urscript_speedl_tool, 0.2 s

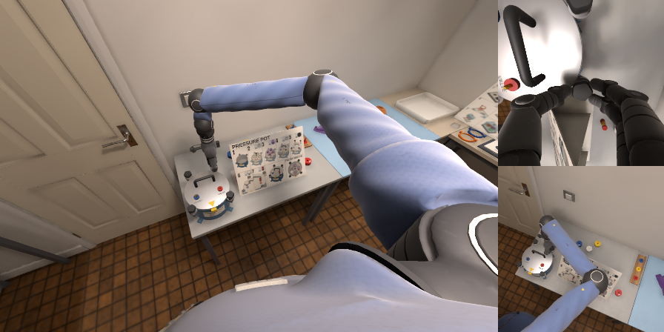R -187 737 613, -1 100 1, -31 -1 95, 30, tips 0 -27 176, 15 25 178, -15 25 177. Base. Head -19 50. Camera 907, 0 77 63, 100 0 0

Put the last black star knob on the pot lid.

speedl(in_tool([-0.002, 0.000, -0.002, 0.02, 0.01, -1.27]), a=5)
rq_move(182)
set_thumb([0.000, -0.027, 0.000])
set_index([0.000, 0.036, 0.000])
set_middle([0.000, 0.026, 0.005])
set_base([0.000, 0.000, 0.00])
set_head([0.00, 0.00])
